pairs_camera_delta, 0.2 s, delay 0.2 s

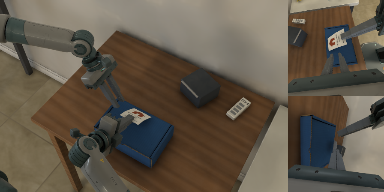R -50 80 1183, 46 -30 84, 26 -85 -45, 0. L -93 19 1238, 40 72 56, -53 69 -50, 21. Base. Camera 1157, 0 -59 -81

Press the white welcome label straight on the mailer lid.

R: position x=-9 y=+31 z=+20 rotation rx=+0.0 ry=-0.1 rz=+0.0 grip=-1 | L: position x=+42 y=+32 z=-3 | base forward=+0 left=+0 turn_left=+0.0
